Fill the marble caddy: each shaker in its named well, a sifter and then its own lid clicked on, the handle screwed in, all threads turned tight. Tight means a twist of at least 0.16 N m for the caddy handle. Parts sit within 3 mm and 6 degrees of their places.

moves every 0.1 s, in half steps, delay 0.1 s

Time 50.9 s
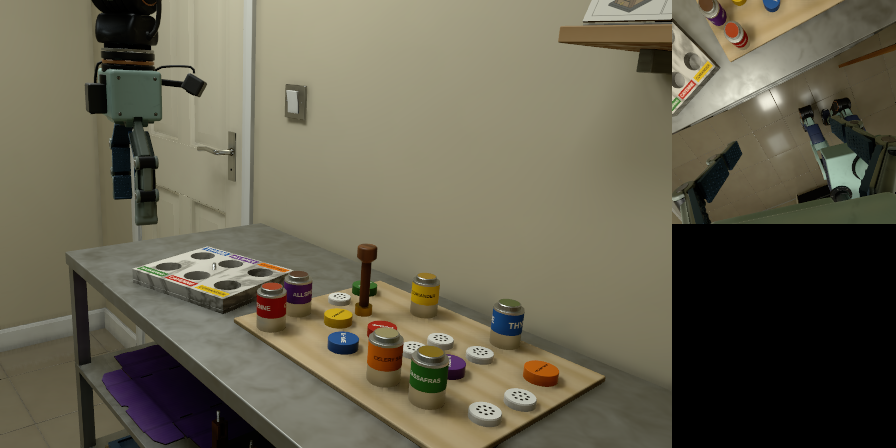C514 R437550446500600500550500413138e408480363

hold
B501502501
B505506503
B511512507
B516518511
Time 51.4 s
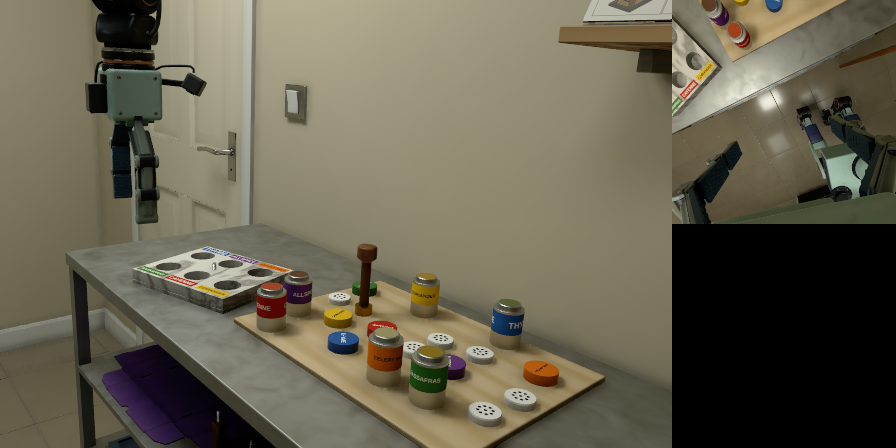C514 R437550449500600500551500414138e409480366

B521524514
B524528516
B527532518
B529534519
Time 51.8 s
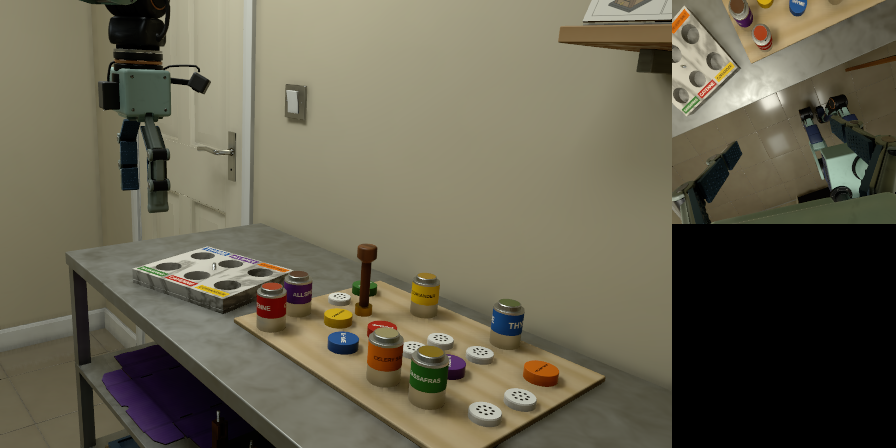C514 R435550466500600500555500417138e410480382

B530535519
B531536520
B529534519
B527532518
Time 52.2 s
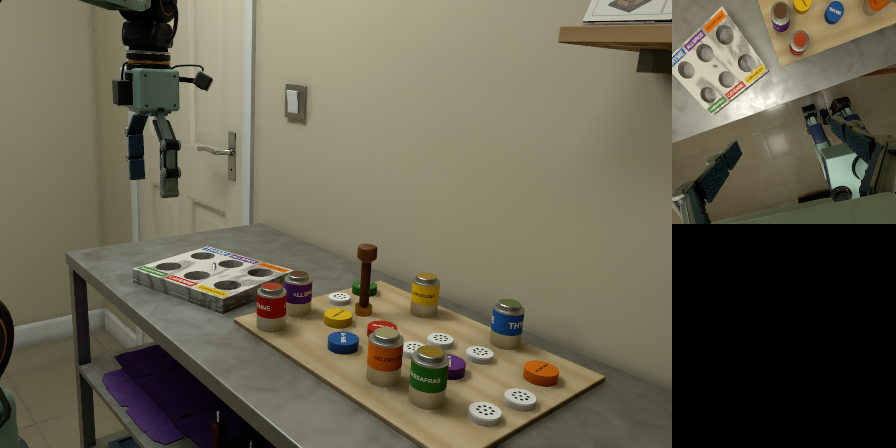C514 R431550489500600499560500420138e412480403

B524529516
B521525514
B517520512
B513514509
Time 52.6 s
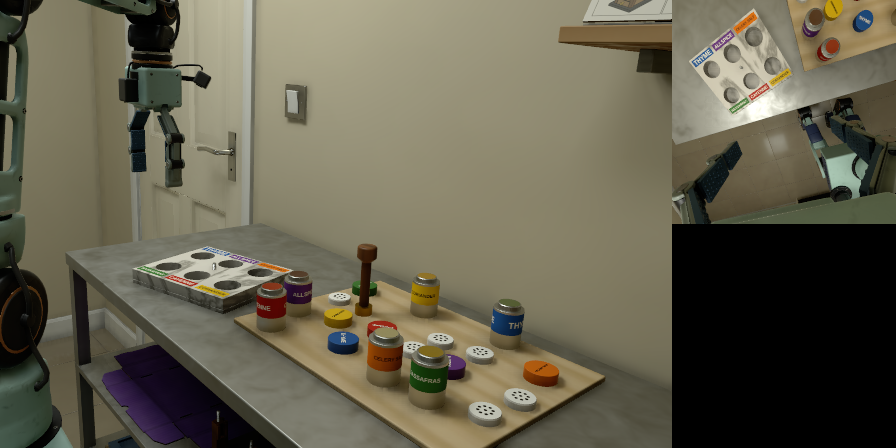C514 R427550505500600499563500423138e412480418

B508508505
hold
hold
R529502494502500499460
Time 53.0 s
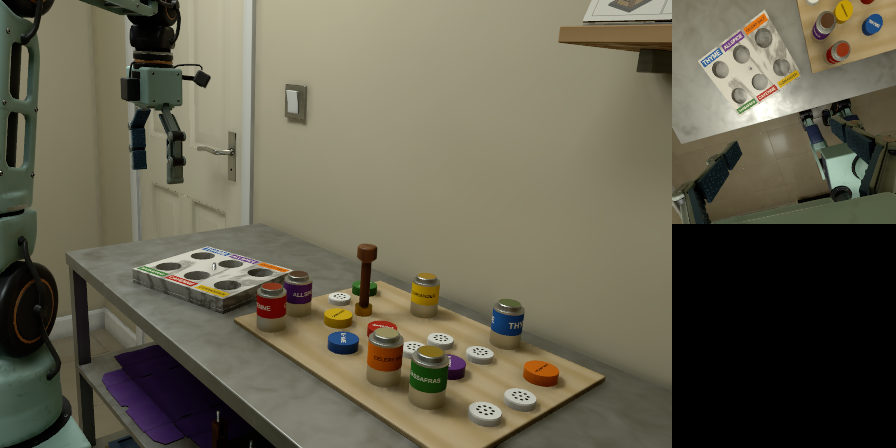C514 R426550508500600499564500423138e412480421

R560506491501502497460
R589510487501504497460
R602510486502504496460
R607512483504504495460
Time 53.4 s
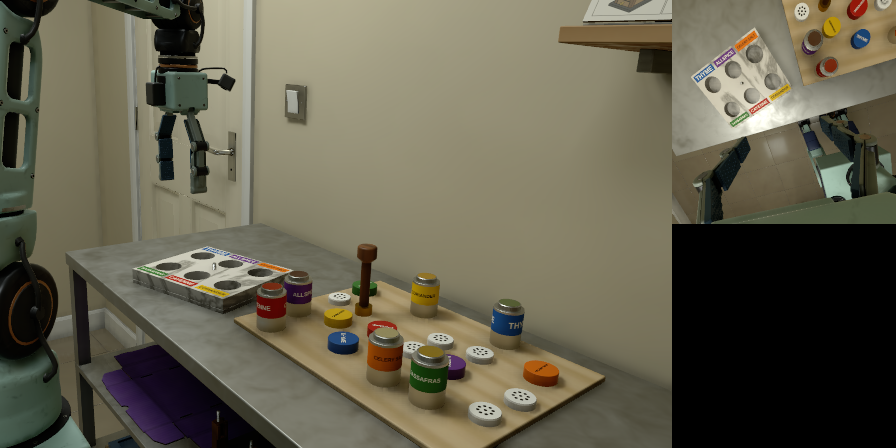C514 R444552505502600501562499422102e414480421

R607512483503504493460
R607512483503504493473
R610514484505506492500
R610514484506506491500
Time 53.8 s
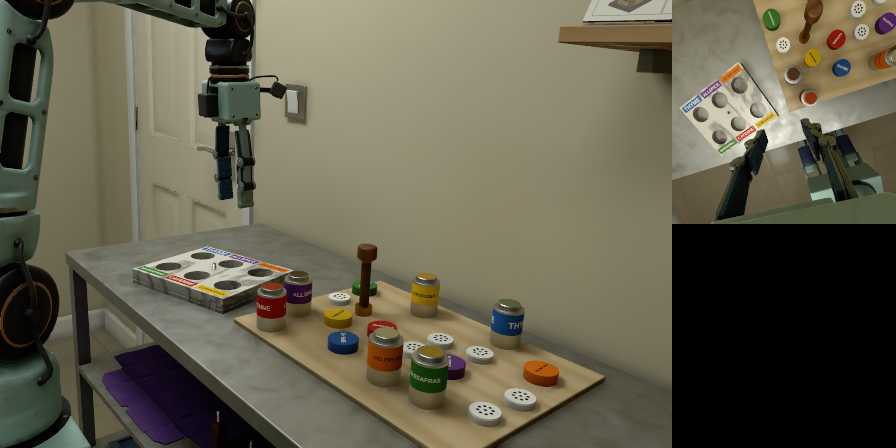C514 R468555501506600503560499420061e418481424

R605514484504506491500
R607512483504506491500
R610514484506506491500
R610516484506506491500
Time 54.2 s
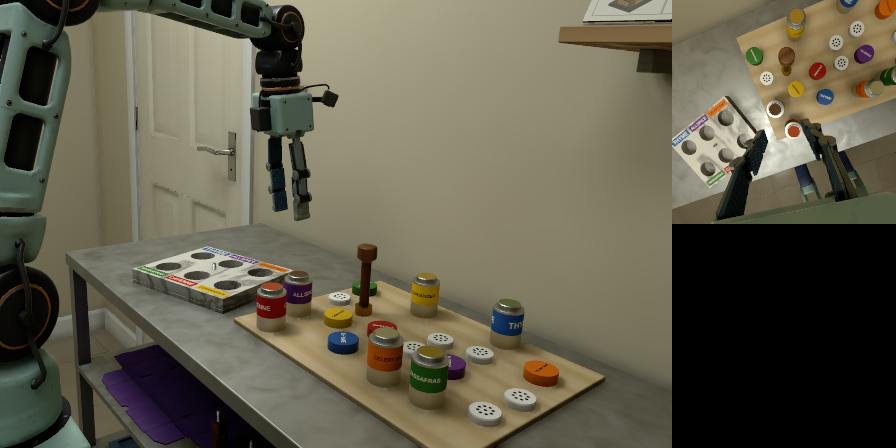C514 R491558498511599507556499417061e423483428

R605516484504508491500
R606516486505508490500
R605516484505506490500
R607518483505506490500
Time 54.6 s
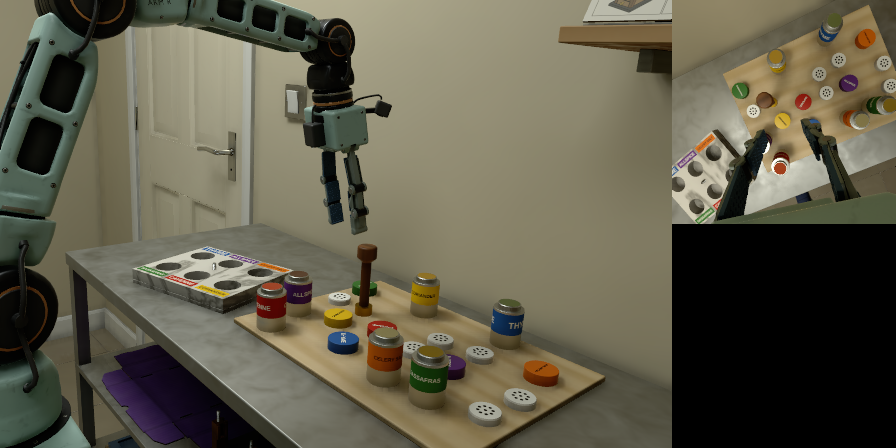C514 R515562494518598509552499414061e432486435

R606518486506506491500
R607520483505506492500
R605520484505506492500
R606522486505506492500
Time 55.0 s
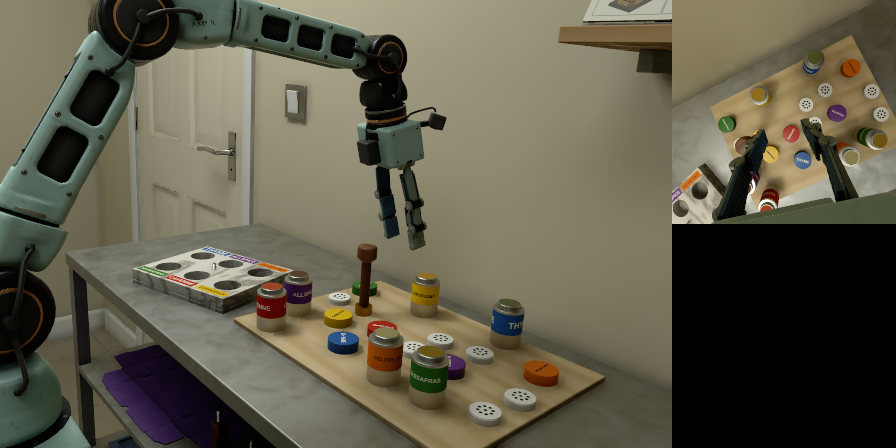C514 R539566490523597512548499412061e445493440

R604522485504506491500
R606524486504504491500
R602526486505504492500
R599530486506504494500
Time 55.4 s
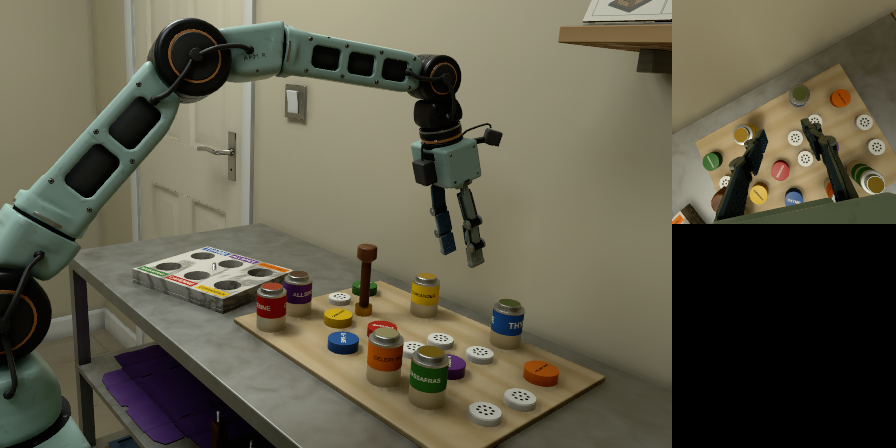C514 R562571487528595513544499410061e461505443

R591534488504504495500
R566538492501502494500
R537538498
R513520502
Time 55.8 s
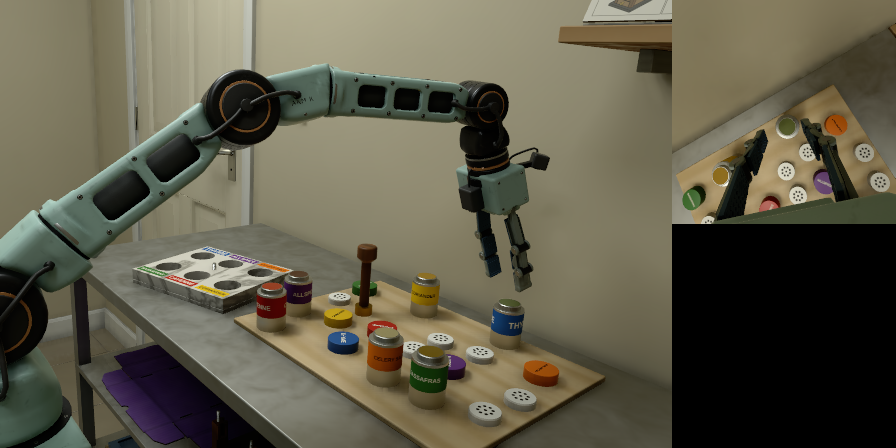C514 R576580485530594514543500410061e473516443

R503506501
hold
hold
hold
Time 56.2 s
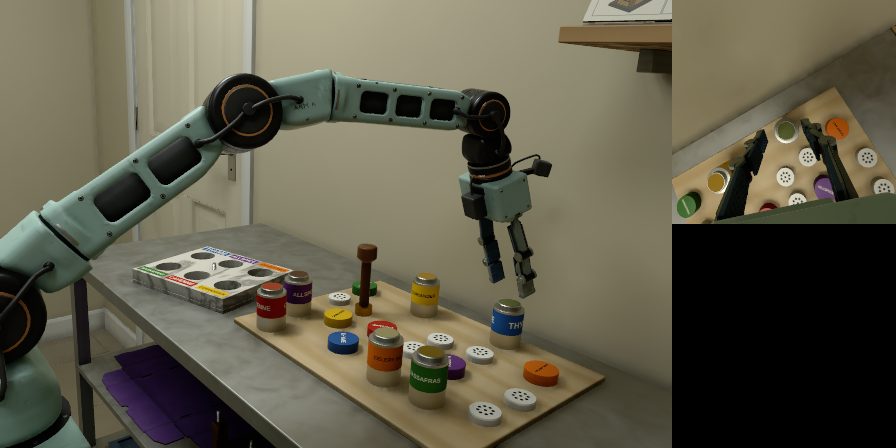C514 R577580485531594514543500410061e473516443

hold
R499500503
hold
R499500503
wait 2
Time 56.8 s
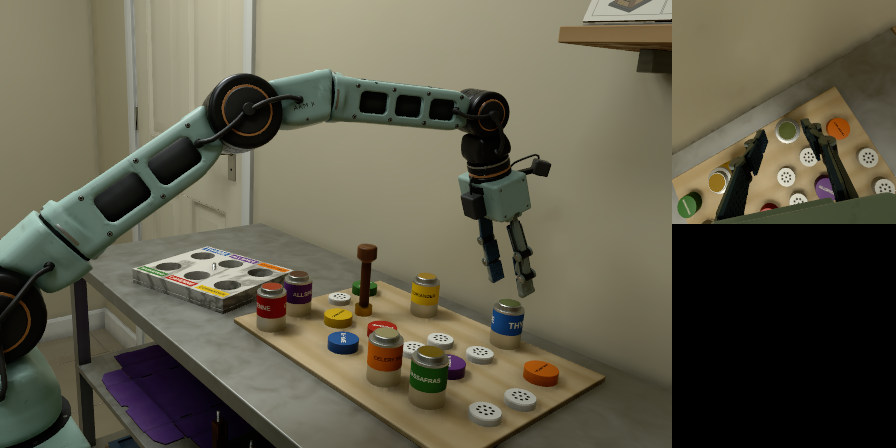C514 R577580485531594514543500410061e473516444

hold
R502508496
R502518492502502499500
R501538494
R500554500
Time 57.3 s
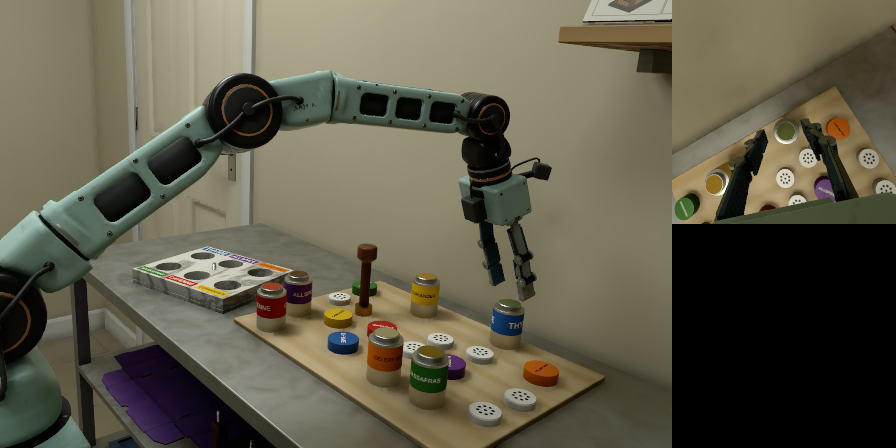C514 R577583484531594515542500409061e472516443

R501552502
R500536500
R499516498
hold
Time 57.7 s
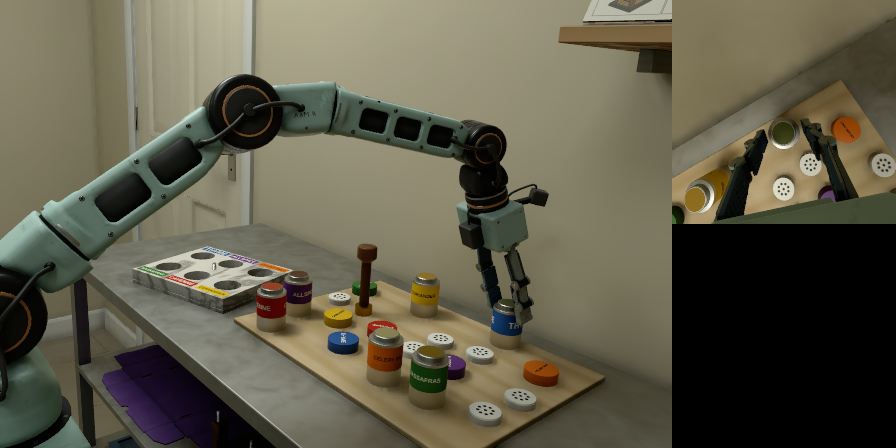C514 R577593484531594515542500409061e473517444

hold
R499500498500500500473
R500502500
hold
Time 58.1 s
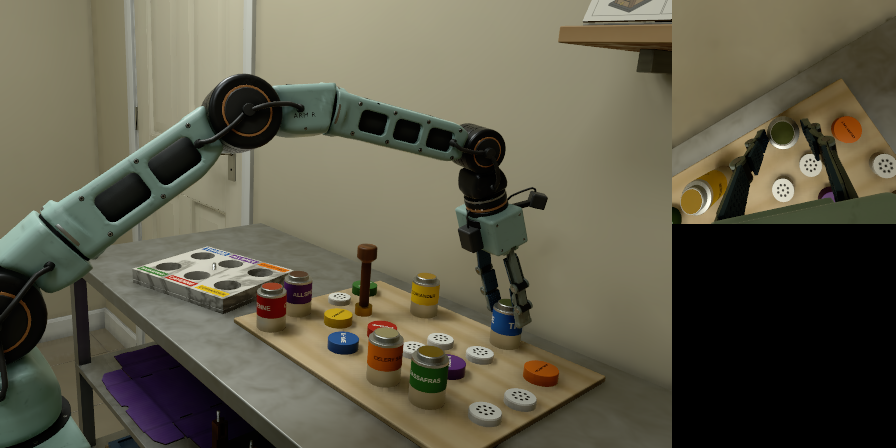C514 R577593484532594515542500409050e473516444

hold
hold
hold
hold
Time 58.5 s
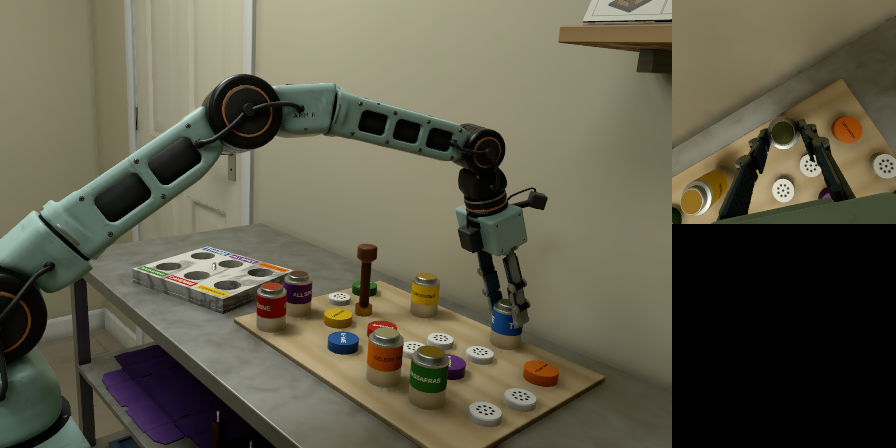C514 R577593484532594515542500409048e473516444

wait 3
R502502499
hold
hold
R497476499500498500500
R488448500
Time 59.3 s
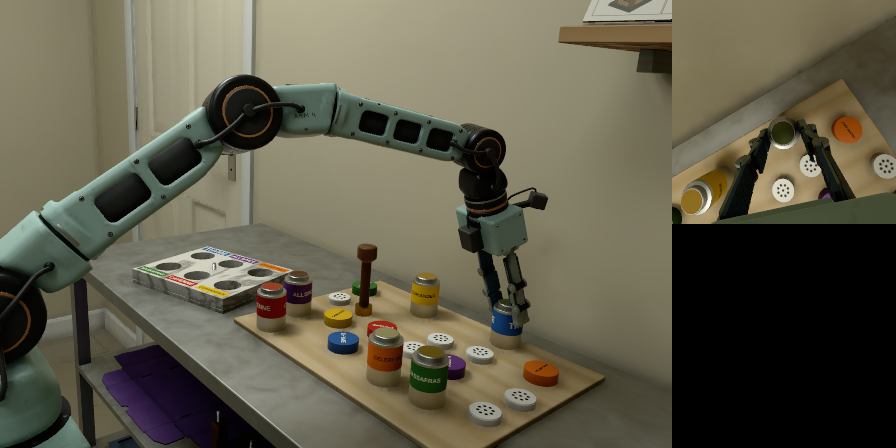C514 R577592484531594515543500409048e473516444

R467432504500496500500
R446438508500494500500e451450500
R422446511500492500500e431436498
R404456512498492501500e422430487
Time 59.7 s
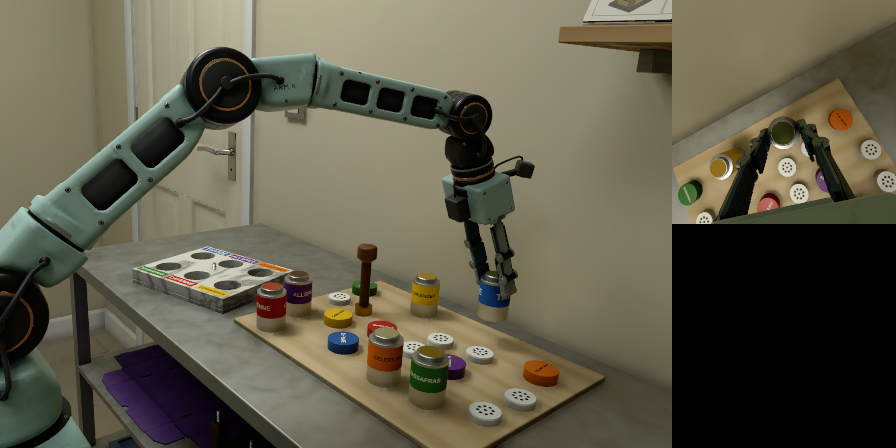C514 R566578486531594517546500411048e462505443

R394466514499490503500e419432480
R395476516499488503500
R394482514499488503500
R391486514499488503500
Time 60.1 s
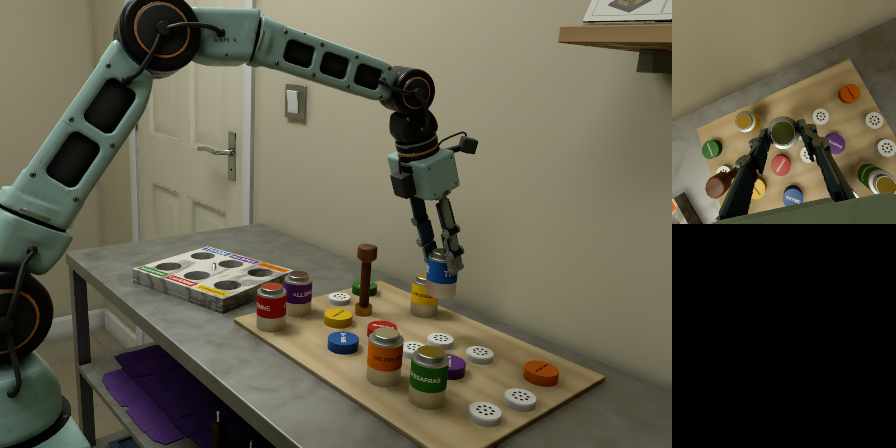C514 R542572489530594519553500416048e444491437

R392488512498486501500
R392492515498486501500
R390494516499486503500
R394496514499486503500
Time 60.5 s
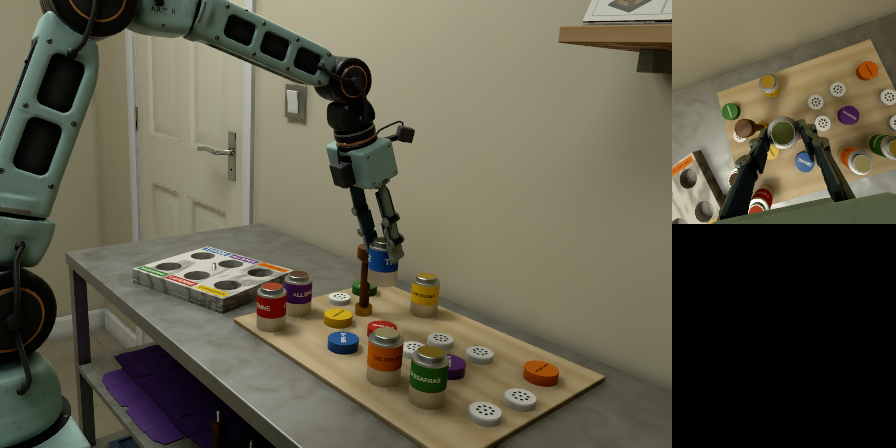C514 R518570492528594522562500421048e429483428

R391498514499484503500
R393496517499484503500
R394498526499484503500
R401500538498484501500
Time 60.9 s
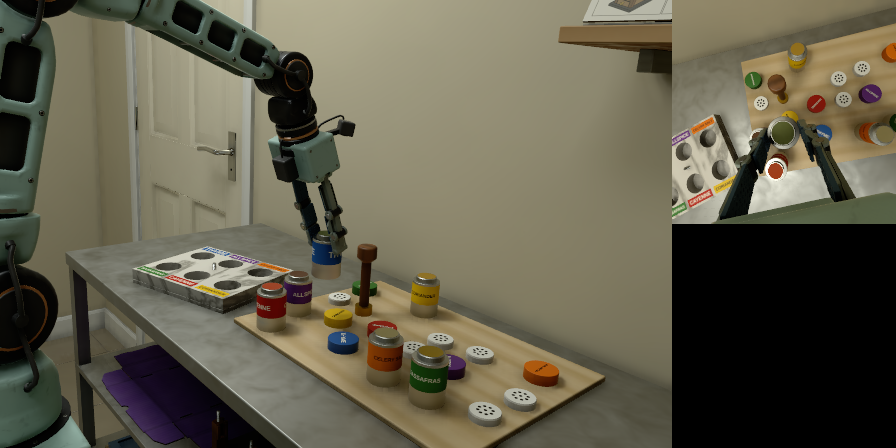C514 R495570496524594525571500429048e419480418

R413500556498484501500
R423500573499486503500
R428502585499486503500
R429502586500484500500
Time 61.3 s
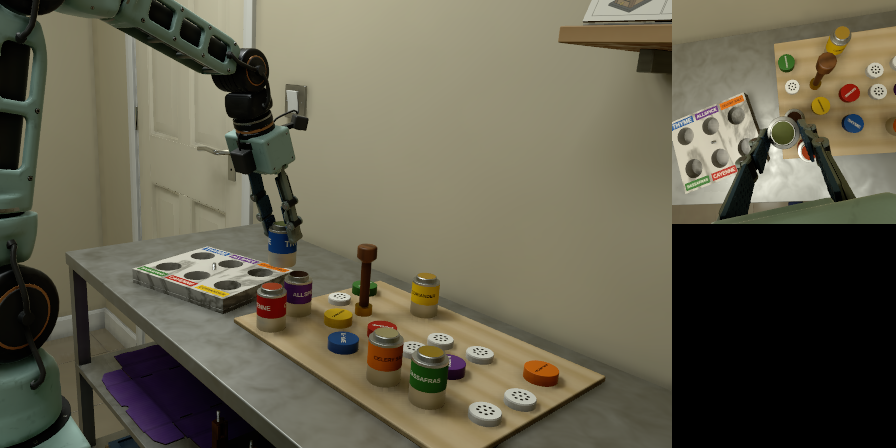C514 R477570511521594526578500438048e417480420

R431502585502484499500
R429502586503486501500
R432502584501486502500
R432504584501486502500
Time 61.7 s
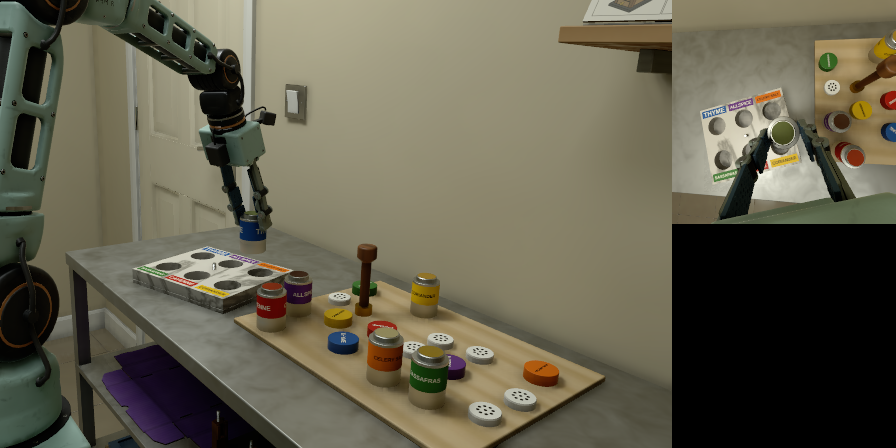C514 R461571530518594528585500447048e418482430

R431506585502488499500
R431508585502488499500
R429510584503488501500
R432514584503490501500
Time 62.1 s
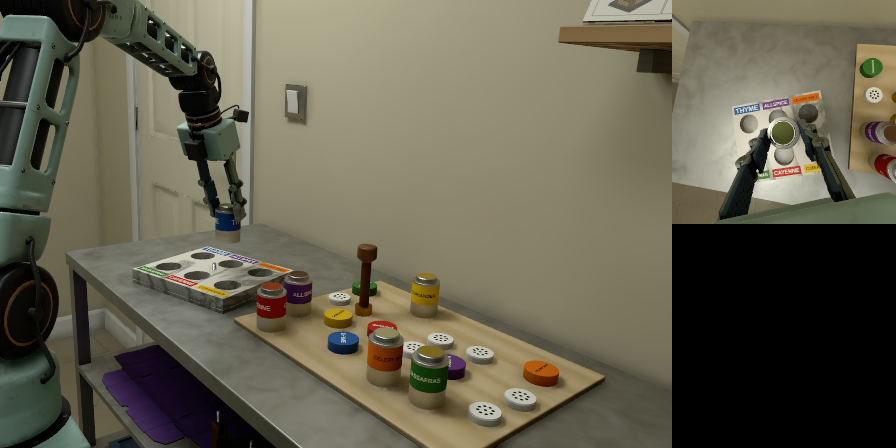C514 R446572548515594530589500455048e418487443

R435522581503490501500
R441530572500492500500
R460536549
R480538524503498501500
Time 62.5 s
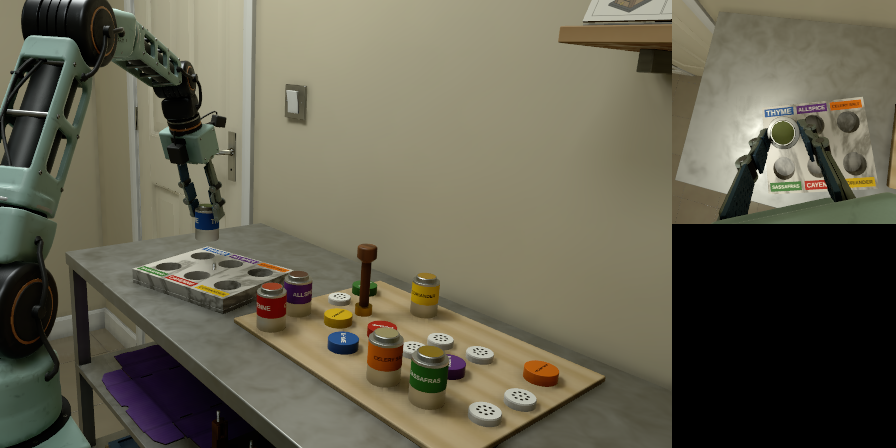C514 R434579563514594530591499459048e416494456

R495524508
Re493500500
R499498498
hold
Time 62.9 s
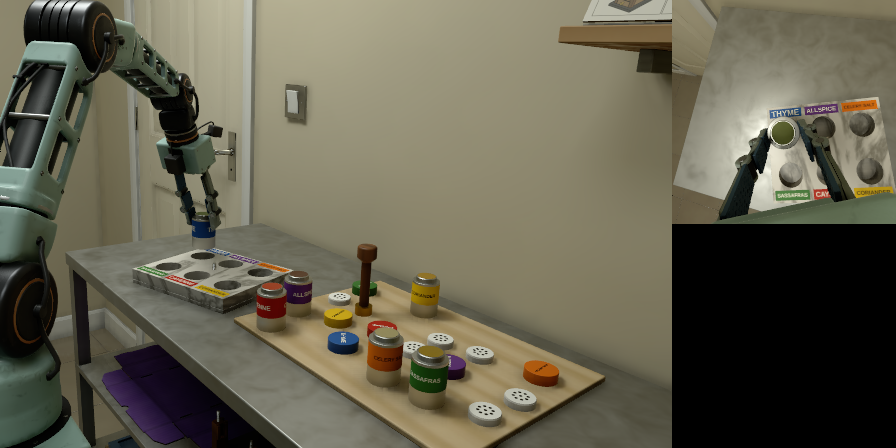C514 R433582564513594531592500460048e415495457

R502502499
R499518498502500499500
R498534497503500498500
R498542497
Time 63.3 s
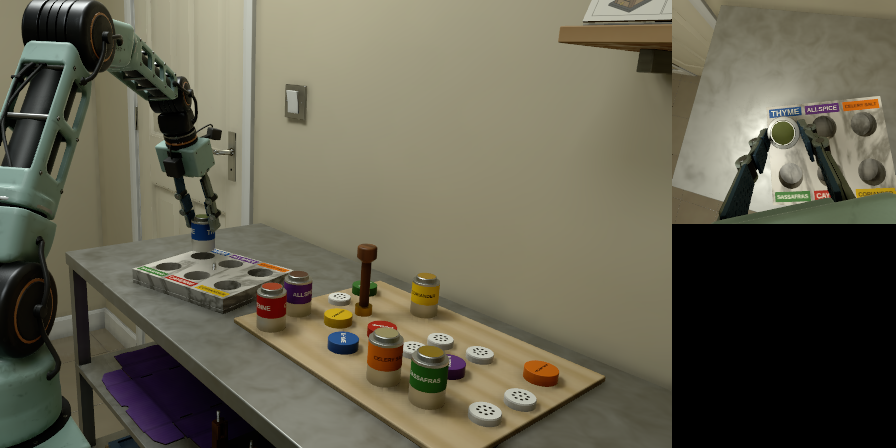C514 R433586564514594532592500460048e414495457

R499538498
R500532500
R500524500
R500512500
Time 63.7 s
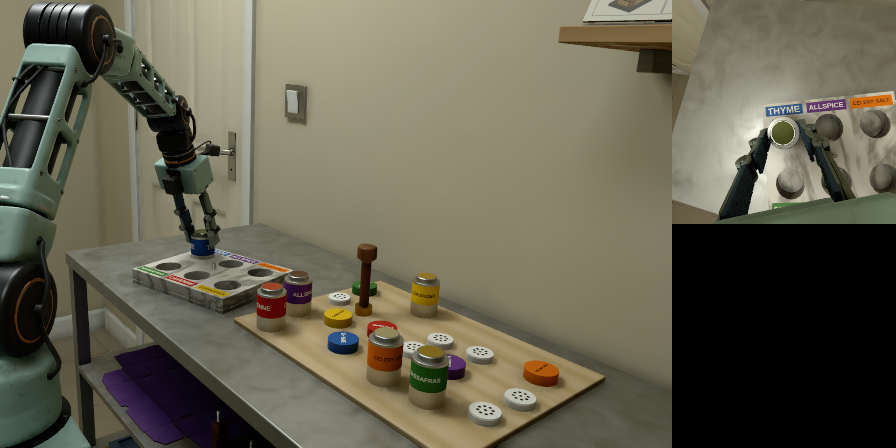C514 R433593564514593533592500460048e414496459

hold
hold
R500502500
R500500500500500500513
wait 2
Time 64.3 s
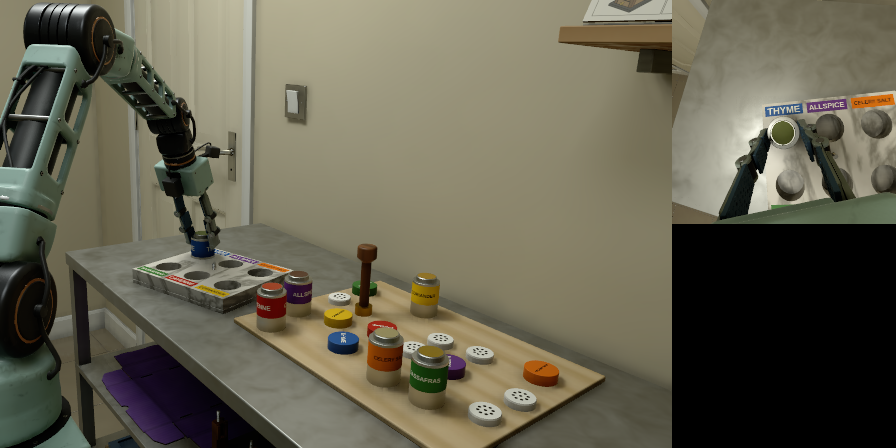C514 R433593564514593533592500460052e414496459

hold
R500494500
R500472500
R501448497
